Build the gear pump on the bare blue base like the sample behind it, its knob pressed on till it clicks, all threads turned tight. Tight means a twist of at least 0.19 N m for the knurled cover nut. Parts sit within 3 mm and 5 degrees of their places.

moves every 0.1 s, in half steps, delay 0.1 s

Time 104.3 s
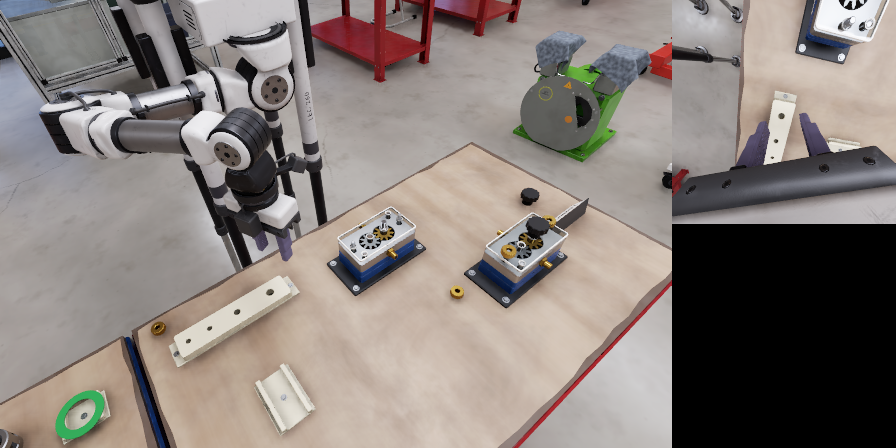C546 R460625351500600500588500453043e381577390

R383538454500468500500
R383538454499470502500
R383536454499472502500
R383538454499472502500
R386538454500476500500
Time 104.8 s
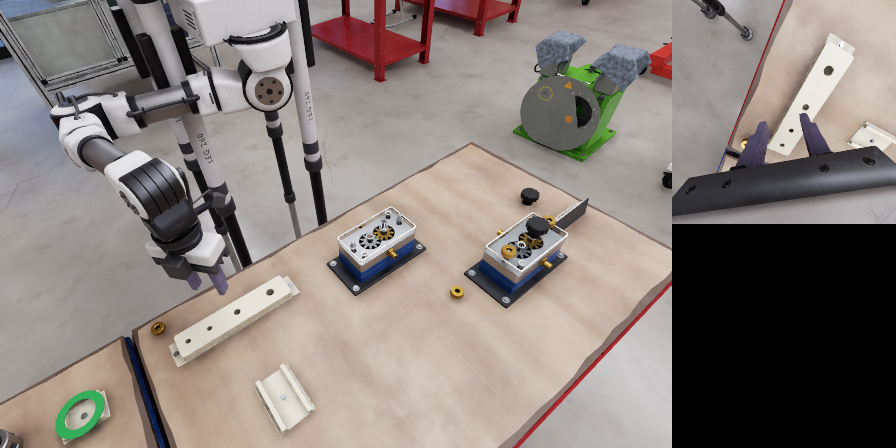C546 R430635339500600500597500478043e371586406

R391538458500480500500
R410536464500484500500
R433536473499488502500
R463528484
R484520494499498502500
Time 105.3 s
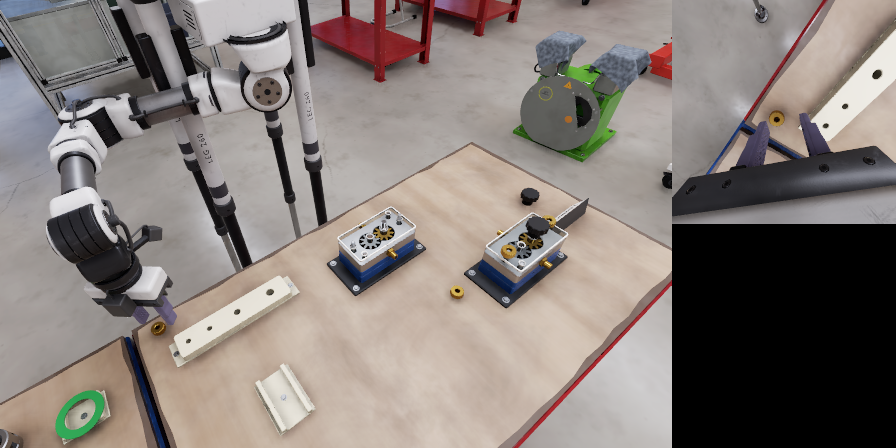C546 R407644331500600500600500492043e368590412

R497510497
hold
hold
hold
R497514503
R495526503
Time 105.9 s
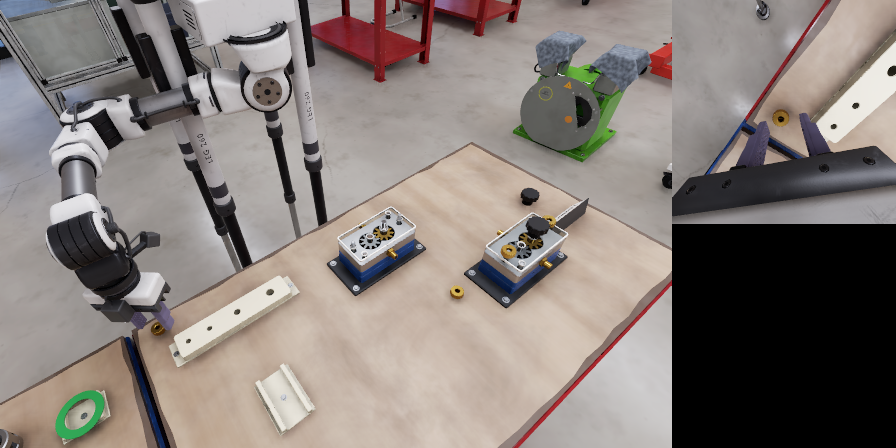C546 R406646330500600500600500493043e368592413

R495530503
R497524500
R500514500
hold
hold
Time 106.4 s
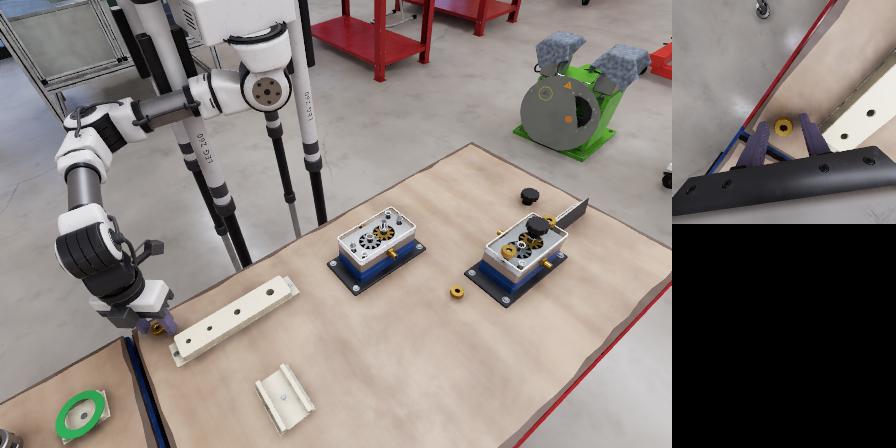C546 R406652331500600500600500493043e368594414

R500500500500500500460
R500500500500500500460
R500500500500500500460
hold
R500500500500500500464
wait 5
R507474504500496500500
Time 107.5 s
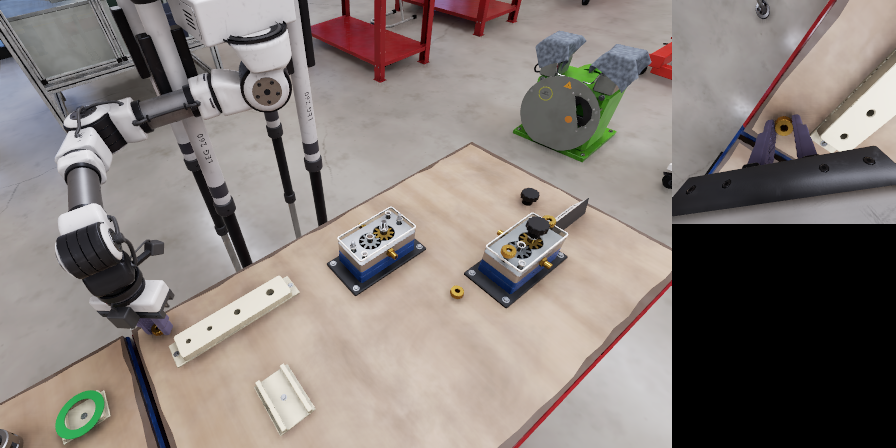C546 R406652331500600500600500493024e368594414

R520450507500490500500
R551436518500480500500e501478493
R583442527500470500500
R606452534500460500500
R615464539500454500500
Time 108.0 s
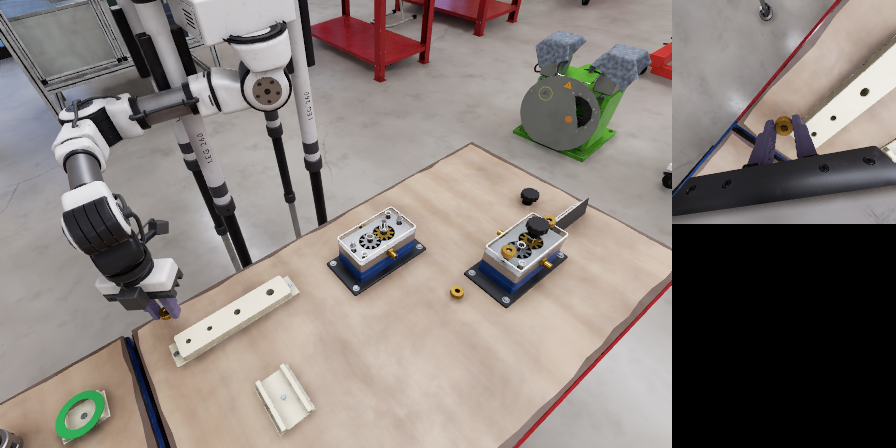C546 R415641334500600500600500506024e369590412

R620472541501448498500
R620474541501446498500
R622474540501444498500
R620474541501442498500
R620474541500442500500
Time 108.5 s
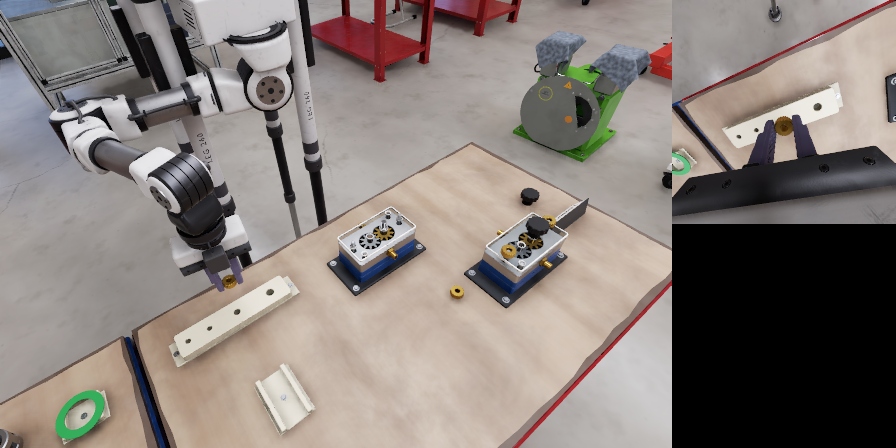C546 R445633344500600500588500548024e374585400

R619474540500444500500
R620474539501446498500
R620474539501448498500
R619476540501454498500
R615480539498462499500
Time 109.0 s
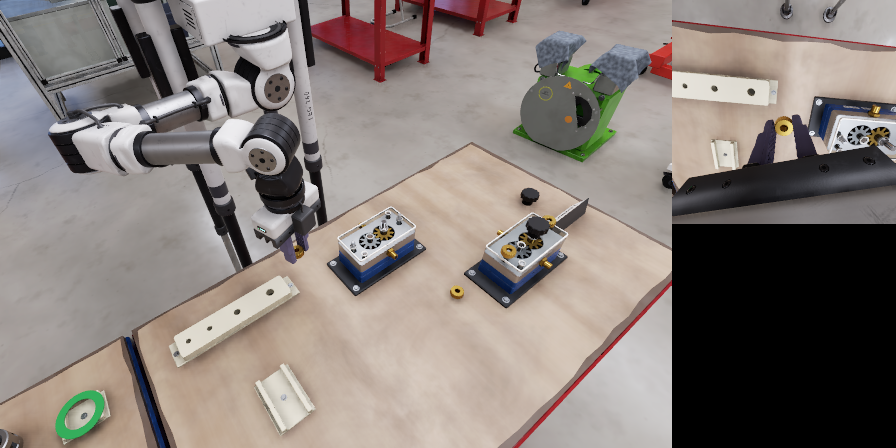C546 R476627354500600500555500584024e390580379

R599490533500472500500
R576502526500480500500
R543514514501490498500
R516518506
R502512501
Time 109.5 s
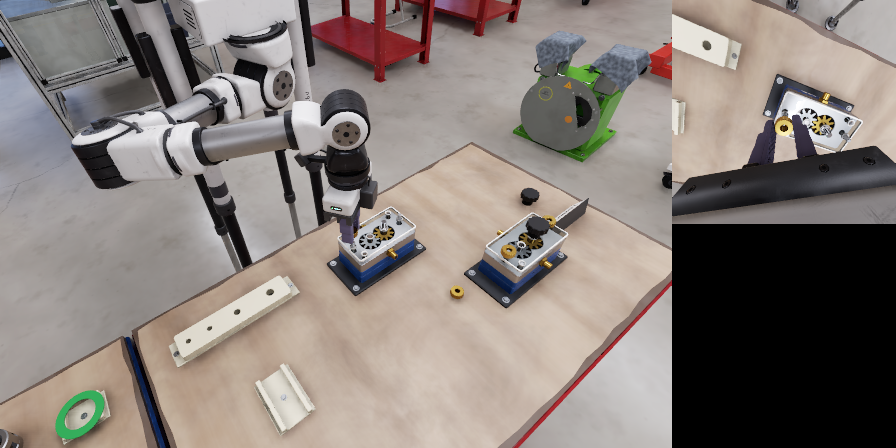C546 R498625361499600500534500594024e408578365

hold
R500502500
hold
hold
R498500499
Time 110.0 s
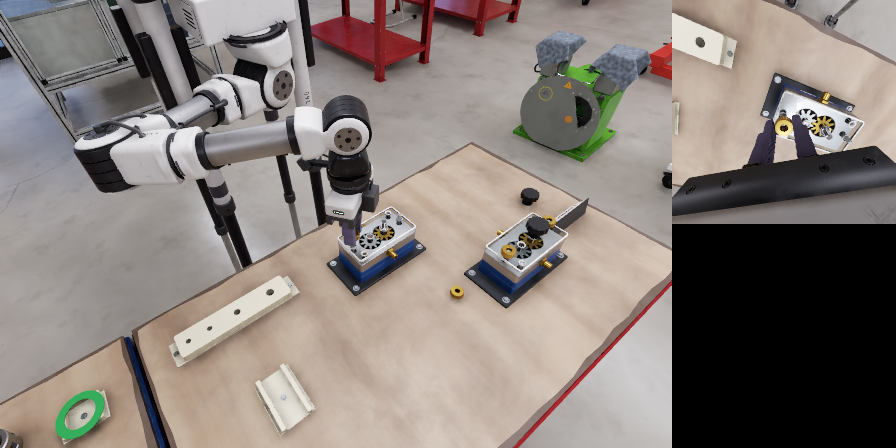C546 R498627362500600500534500594024e408579365

R500502497
R500506497
R500510500
R500510500
R500510500
R500510500
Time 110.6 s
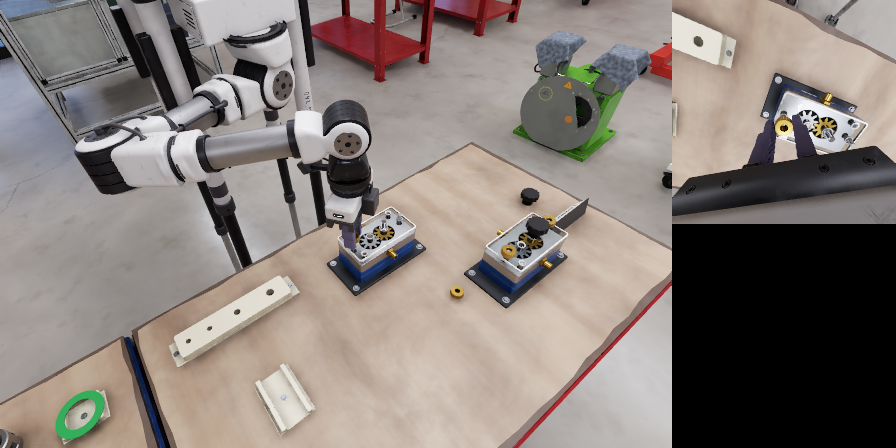C546 R498629361500600500534500594024e408580365

R500510500
R500512500
R500512500
R501510498
hold
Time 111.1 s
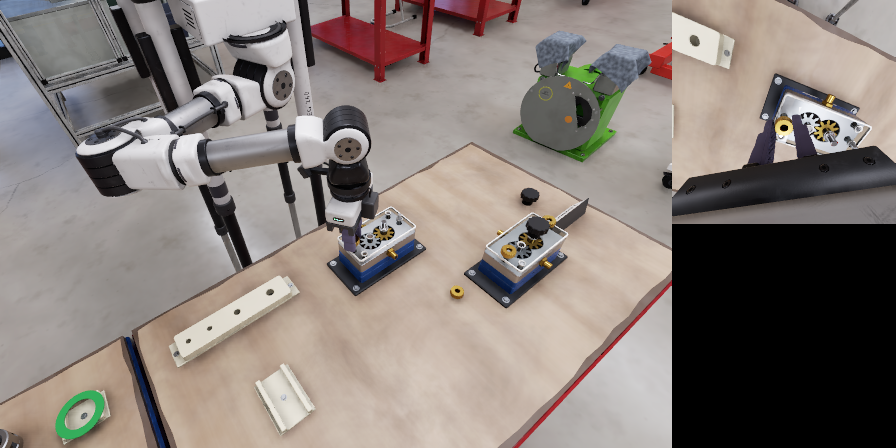C546 R498631361500600500534500594024e408581365

R501500498
hold
hold
hold
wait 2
R501500498500538500500
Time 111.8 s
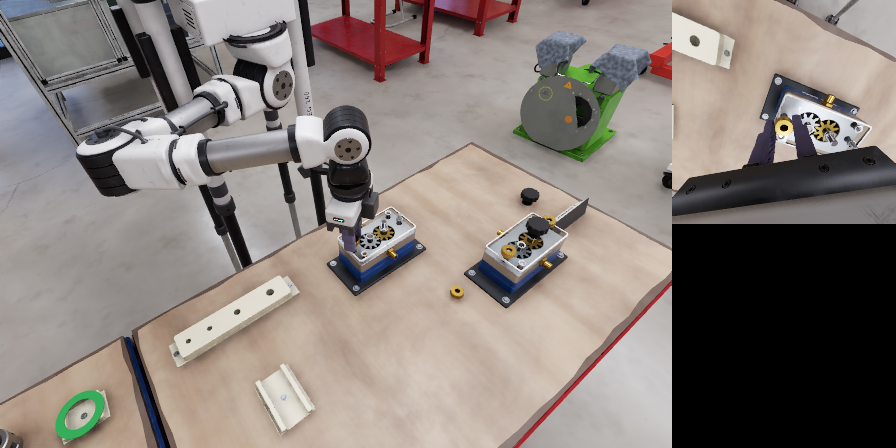C546 R498631361500600500534500594024e408581365

R501502498499580502500
R501502498499610502500
R501502498499622502500
R501502498499628502500
R503502500499630502500
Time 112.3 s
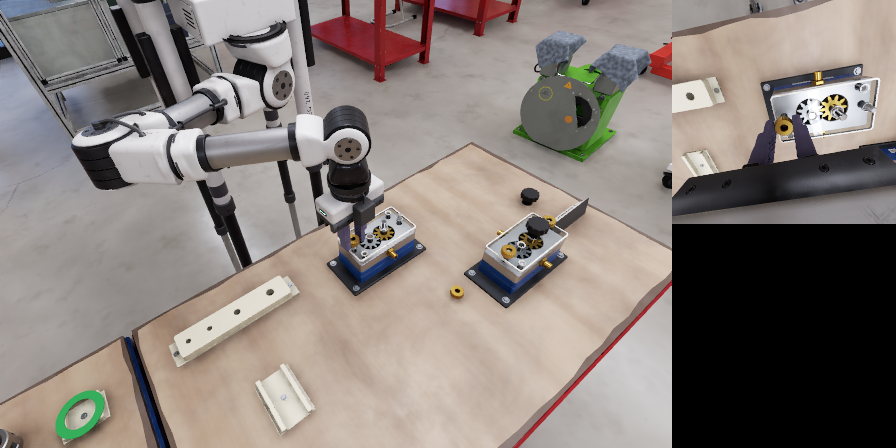C546 R498631361500600500584500554024e407577366

R503502500499632502500
R503502500500632500500
R501502498500630500500
R503502500500630503500
R503502497500630503500e506474502
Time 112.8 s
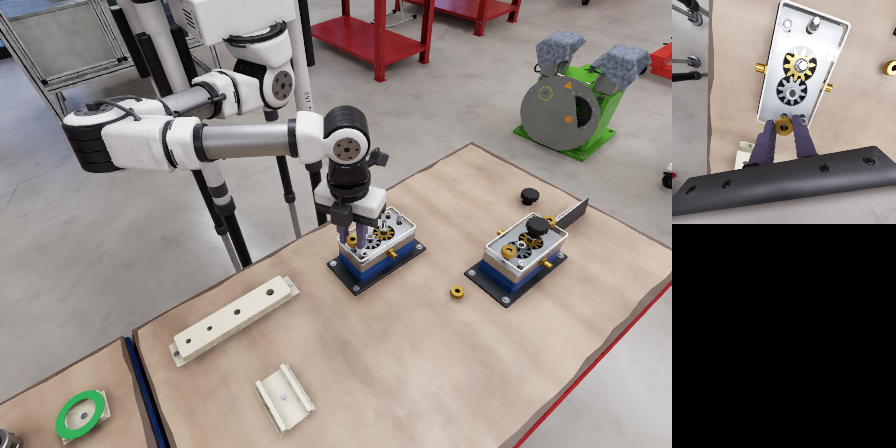C546 R498631361500600500585500447024e407570367

R504502498502630501500
R503502497500630500500
R503502497500630500500
R503502497502630501500
R503502497500630503500
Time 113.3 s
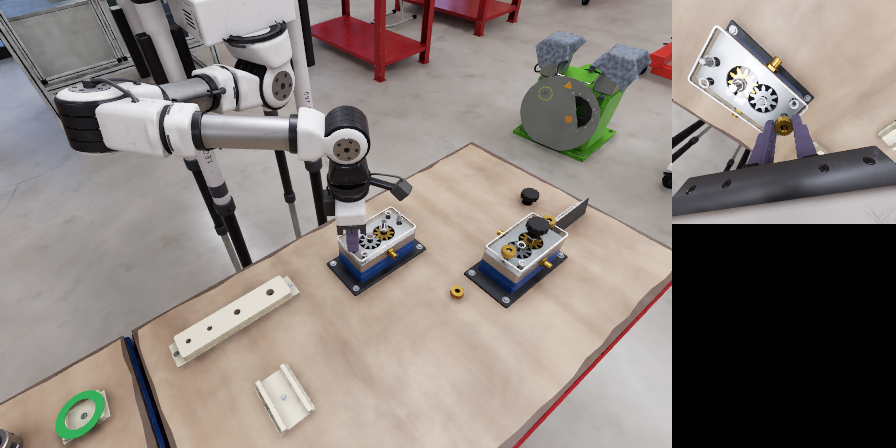C546 R498631361500600500489500401024e408563369

R503502497500630503500e506480502
R503502497499630502500e498502499
R501502496499630502500
R501502496499630502500e497508497
R500502497499630502500e501504498
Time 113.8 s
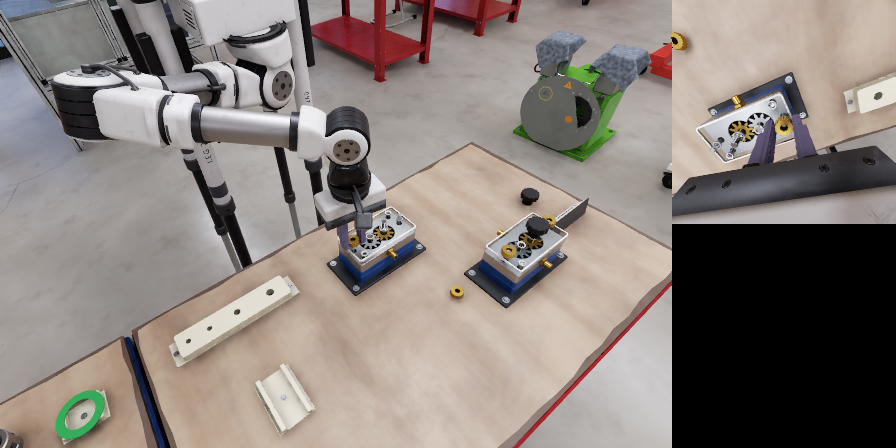C546 R498631361500600501406500466024e409558370

R500502497499630502500
R500502497499630502500e503500500
R500502497500630503500e503504497
R500502497500620503500
R500502497500604503510
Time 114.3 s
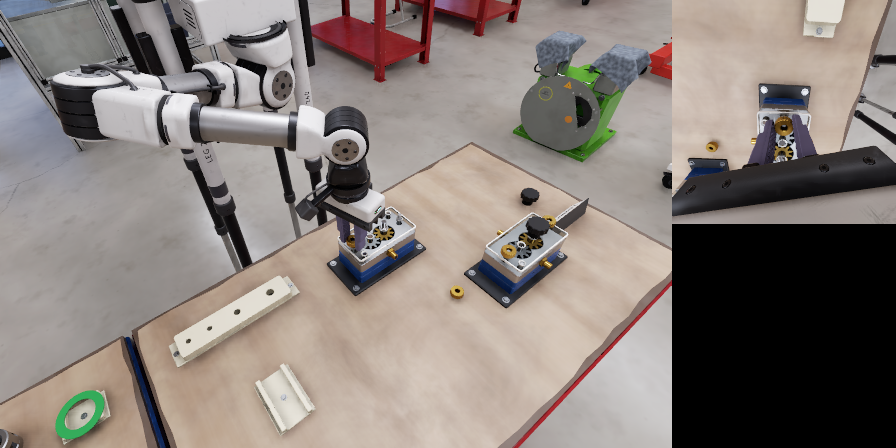C546 R498631361501600500429501570024e408559370

R500502497500566503500
hold
hold
hold
hold
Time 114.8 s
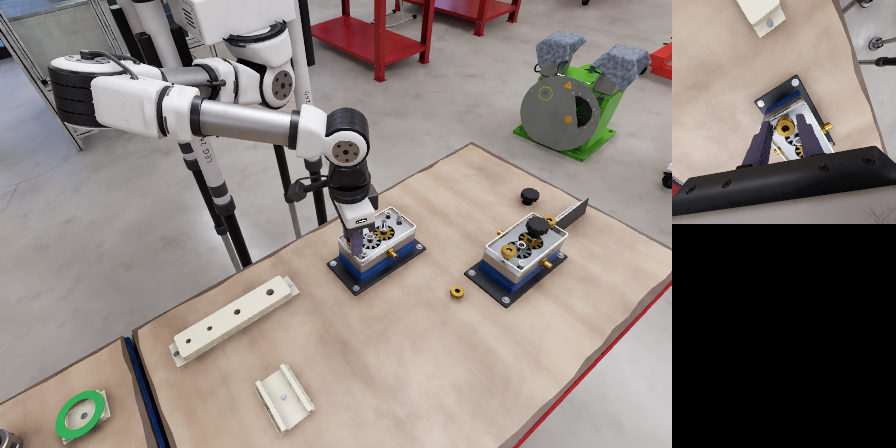C546 R498631361500600500470500595034e409555370

R500500503500456500500
R502500501500412500500e492532491
R500500500501382498500
R500500500501376498500
R500500500500372497500
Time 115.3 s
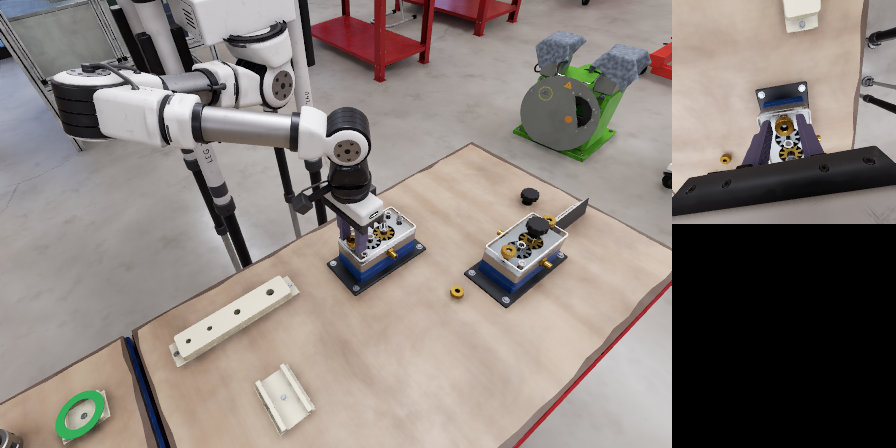C546 R498631361500600500429500570034e409560369

R502502501498370499500
R500500500498370499500
R500500500500372500500
R500500500501372498500
R501500498501370498500e498534493
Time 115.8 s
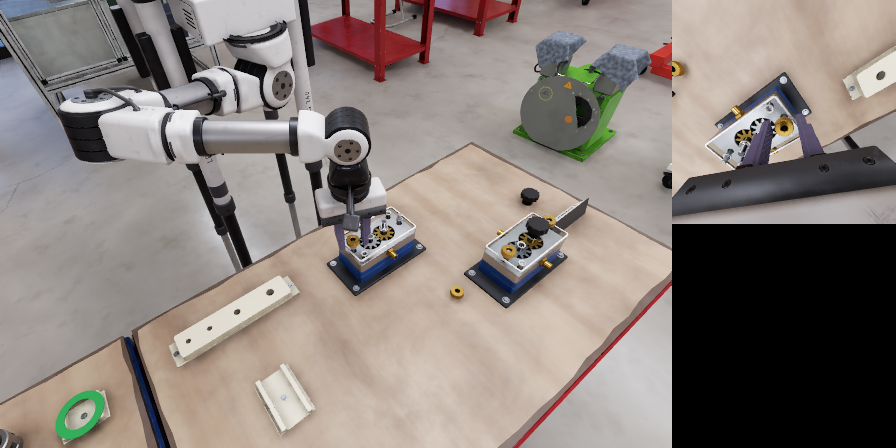C546 R498631361500600500406500466034e408568367

R500500500500370497500
R500500500498372499500
R500500500498372499500
R500500500500372500500
R500502500501370498500
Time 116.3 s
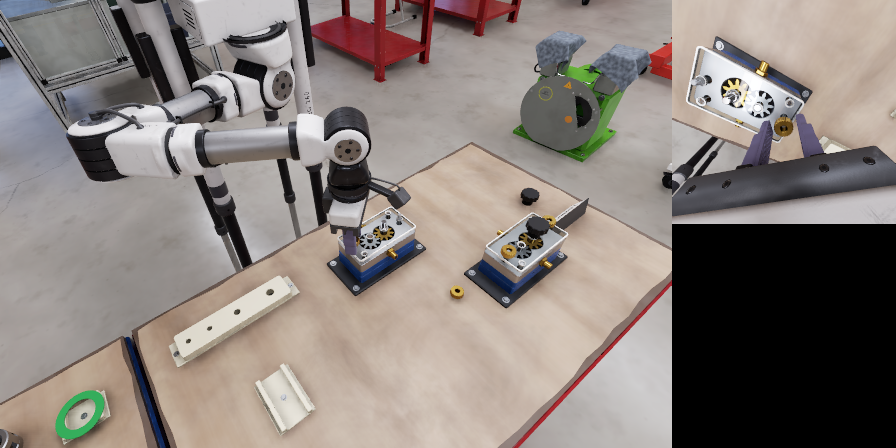C546 R498631361500600500489500401034e407575366

R500500500501370498500
R500500500500372500500
R500500500498372499500
R500500500500372500500e504526495
R500500500501370498500
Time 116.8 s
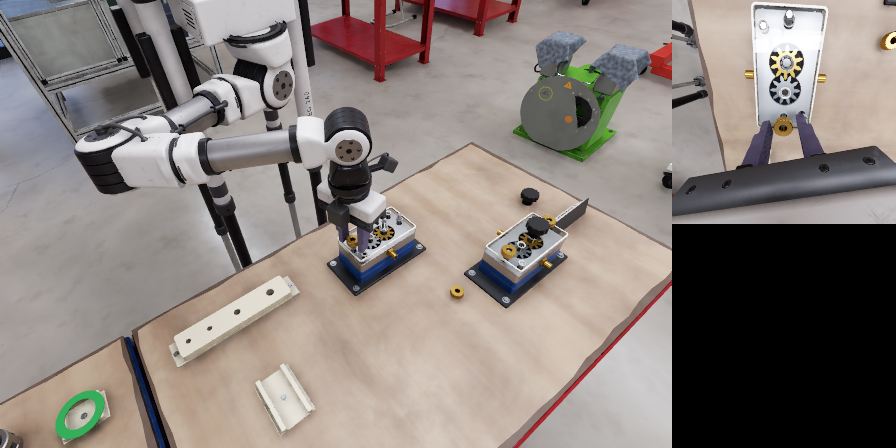C546 R498631361500600500585500447034e408580365

R500500500501370498500
R500502500501372498500
R500500500498372499500
R500500500498372499500
R500500500500376500500
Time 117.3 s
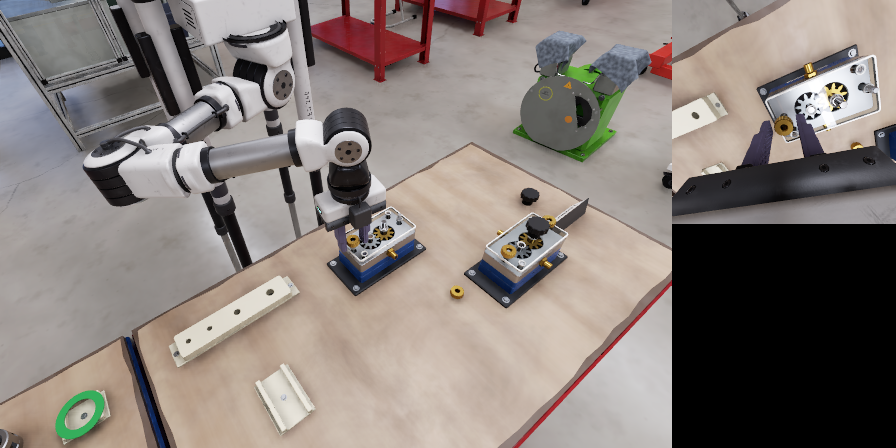C546 R498631361500600500584500553034e408586365

R501500498500390500466
R501500498500430500500
R500500500500470500500
hold
hold
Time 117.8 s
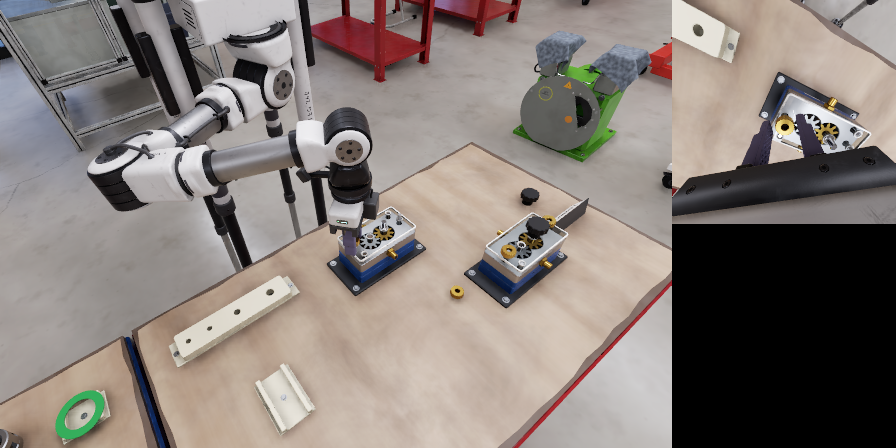C546 R498631361500600500525500597034e409588364

hold
R500500500500508500500
R500500500500548500500
R498500499500594500500e499494502
R498500499499622502500
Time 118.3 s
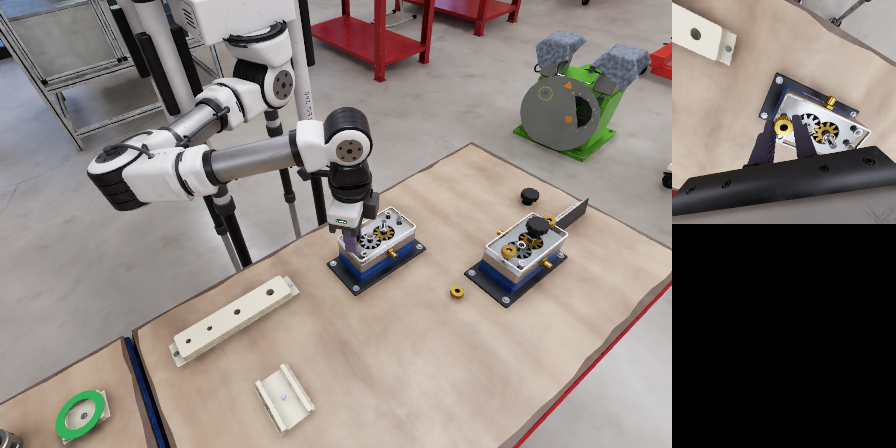C546 R498631361500600500544500590024e408587364

R500500500499628502500
R500500500499628502500
R500500500500628503500
R500500500500628503500e500486500
R500500500500630503500
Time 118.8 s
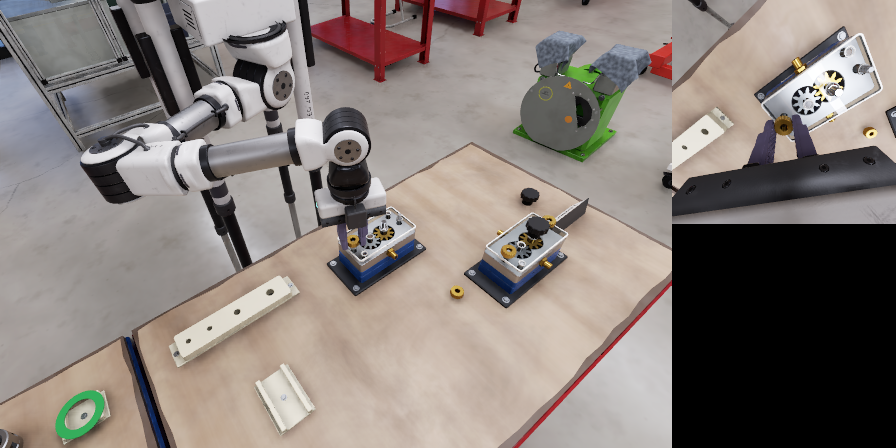C546 R498631361500600500599500512024e408583365

R502500501499630502500
R503500500499630502500
R503500500500628503500
R503500500502628501500
R503500500500628500500e502486501
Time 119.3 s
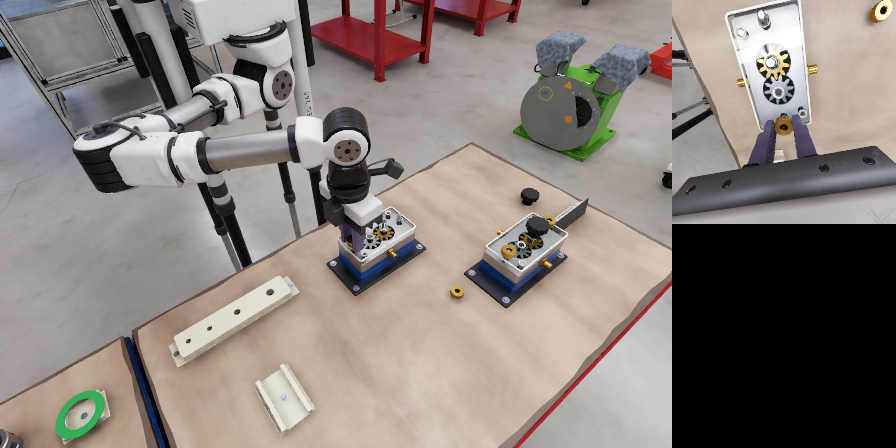C546 R498631361500600500554500416024e407578365

R504500498500630500500
R504500498500630500500
R504500498500630500500
R504500498500628500500
R503500497499628502500
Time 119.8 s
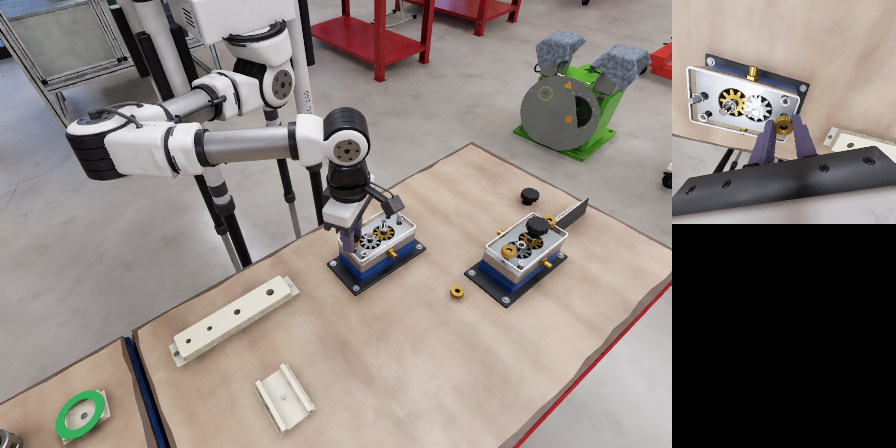C546 R498631362500600500447500415024e407573366

R503500497500630503500
R503500497500630503500
R503500497499630502500e503472505
R503500497499630502500
R501500496499628502500
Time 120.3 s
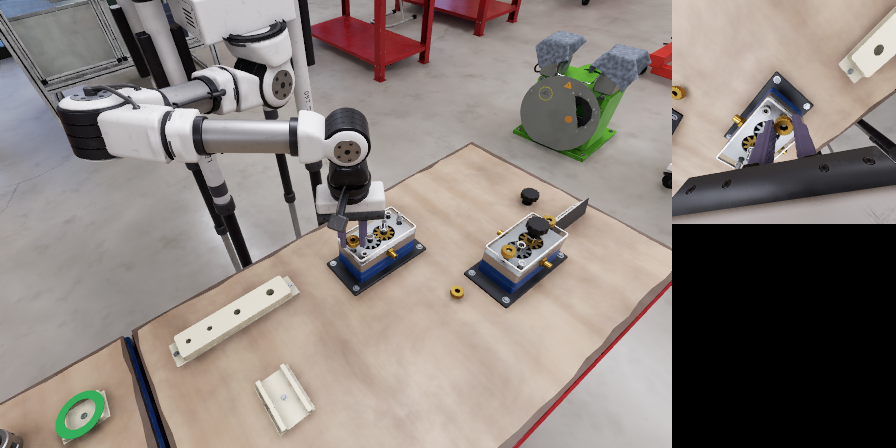C546 R498631362500600501401500511024e408566368

R501500496499628502500
R501500496500628503500
R500500497500618503510e512464508
R500500497500576503500
R500500497500532503500
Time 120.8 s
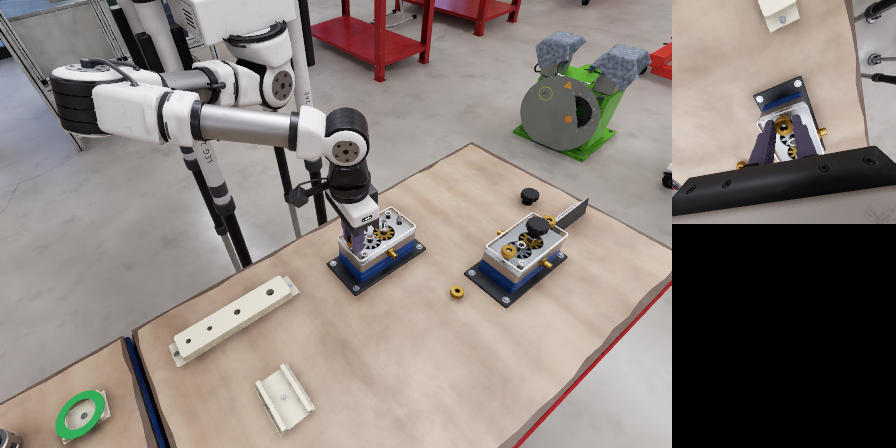C546 R498632361501600500464500593024e409557370

hold
hold
hold
hold
hold
R500500500500452500500
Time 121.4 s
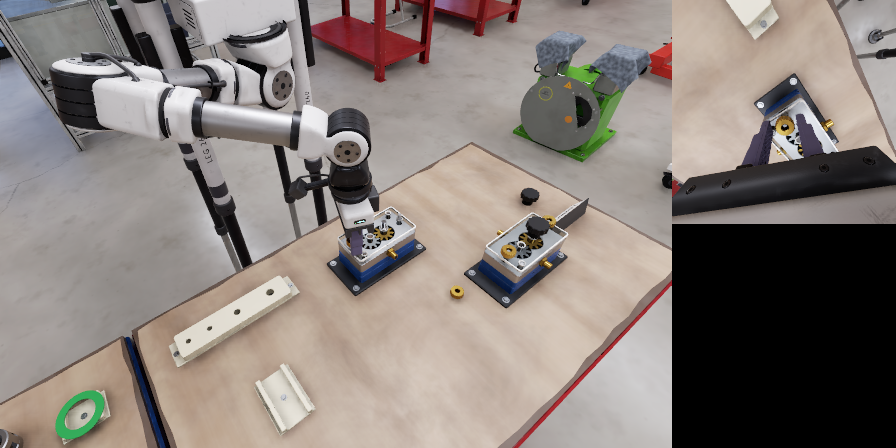C546 R498632361500600500477500597034e410555370

R500500500501404498500
R500500500501376498500e491542489
R500500500498372499500
R500500500498370499500
R500500500501370498500
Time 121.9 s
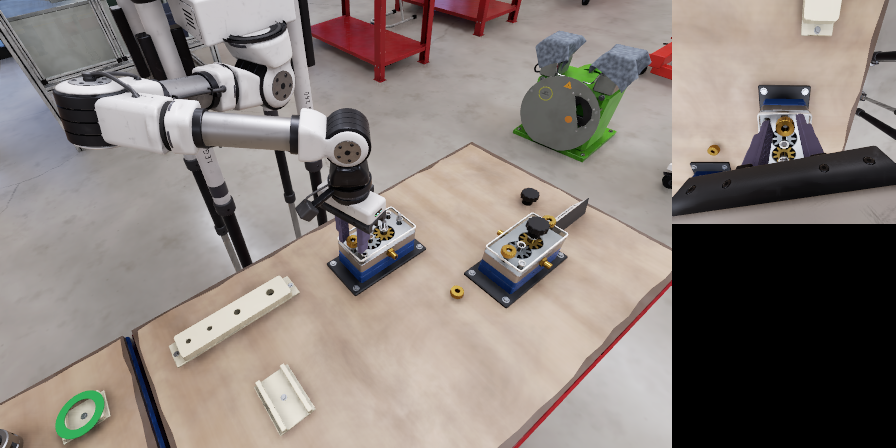C546 R498631361500600500417500555034e408562368

R500500500501372498500
R500502500500372497500
R500502500498372499500
R500500500498370499500e500530494
R502500501500370500500
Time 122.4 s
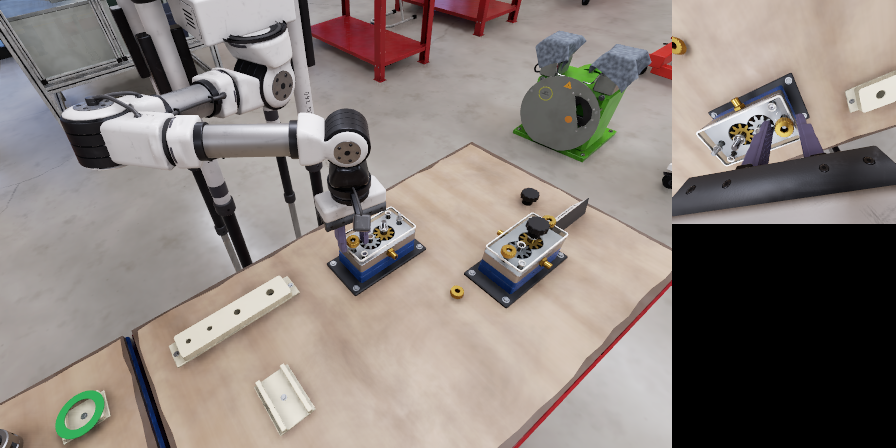C546 R498632361500600500414500449034e407570367

R500500500501372498500
R500500500501372498500
R498500499498372499500
R500500500498370499500
R500500500500370500500
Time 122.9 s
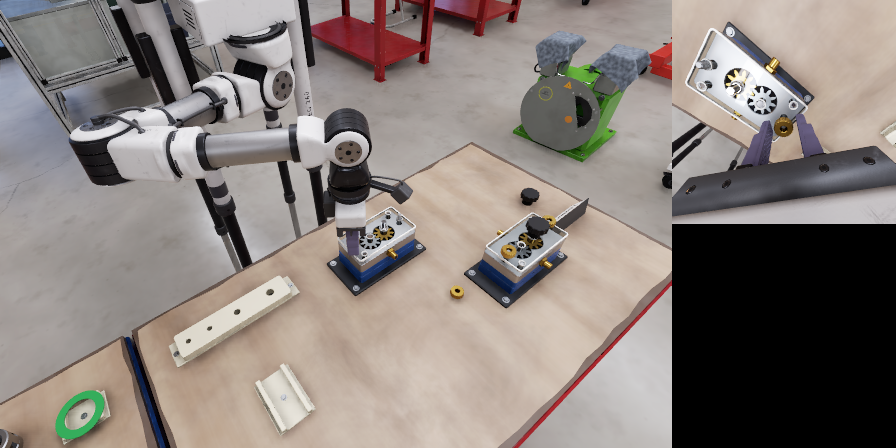C546 R498632361500600500508500400034e407576366

R500500500501372498500e507528495
R500500500501372498500
R500500500501372498500
R500500500498370499500
R500500500498370499500
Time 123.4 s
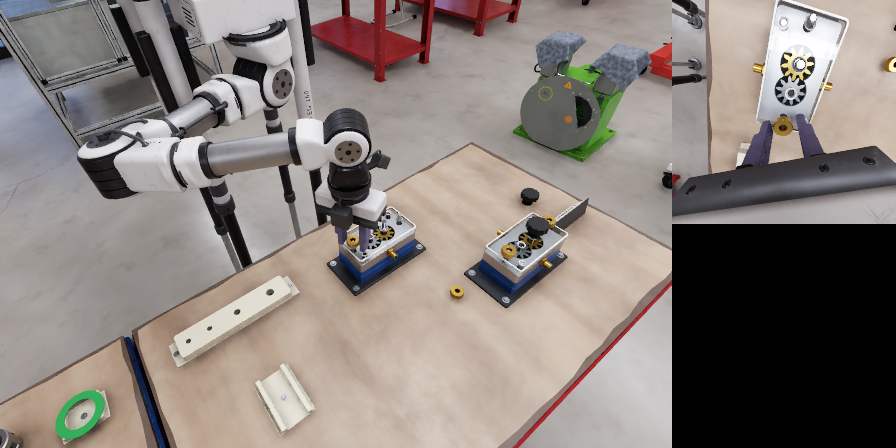C546 R498632361500600500593500464034e408582365

R500500500500370500500
R500500500500372500500e505522497
R500500500500372500500
R500500500501372498500
R500498500501382498466
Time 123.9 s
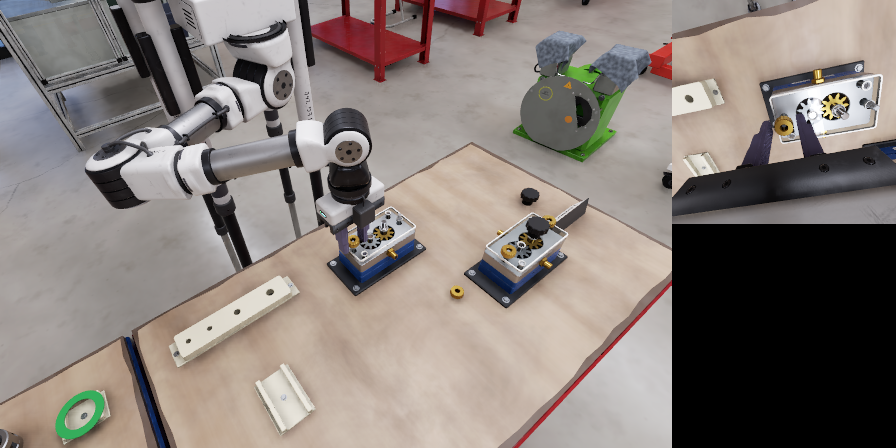C546 R498632361500600500573500569034e408587364

R500500500500424500500
R500502500500468500500
hold
hold
hold
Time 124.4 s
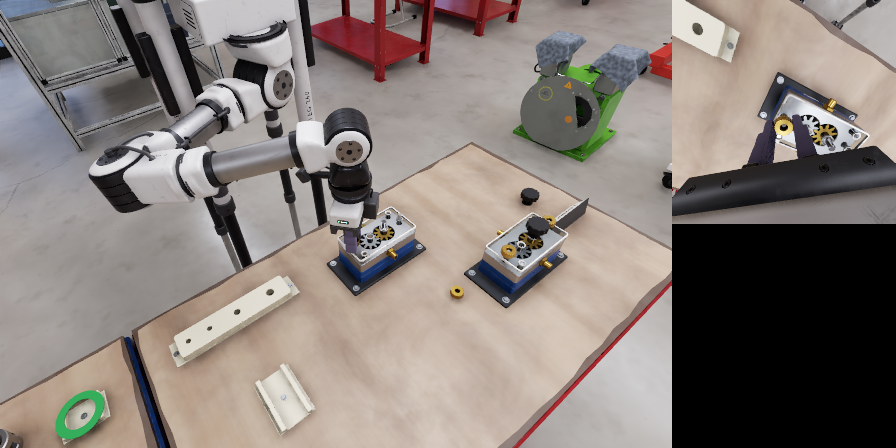C546 R498631361500600500524500597024e409588364

R500500500500508500500
R500500500500548500500
R498500499499594502500
R498500499499622502500
R500502500499628502500
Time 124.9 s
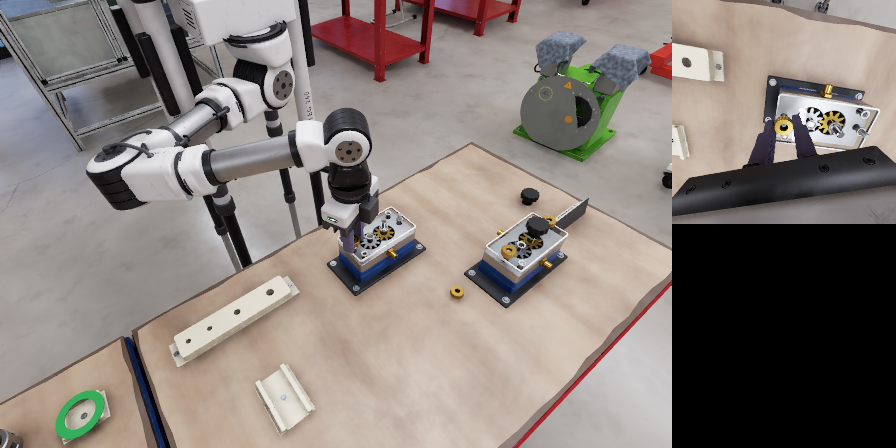C546 R498632361500600500562500578024e408587364

R500502500499628502500e503488500
R500502500500628503500
R500500500500628503500
R500500500500630503500
R502500501499630502500
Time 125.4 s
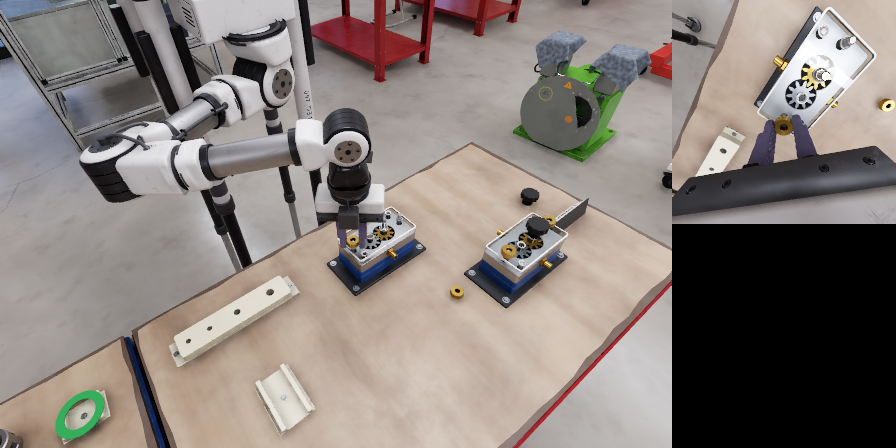C546 R498632361500600500598500479024e408583365

R503500500499628502500
R503500500502628501500
R503500500500630500500
R503500500500630500500e500482503
R504500498502628501500
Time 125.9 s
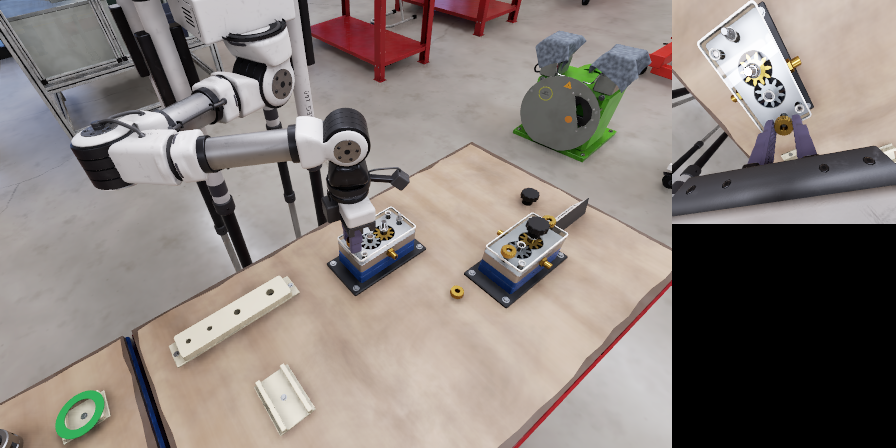C546 R498632361500600500523500403024e407578366

R504500498502628501500
R504500498500630500500
R504500498500630500500e499476504
R503500497499630502500
R503500497499630502500
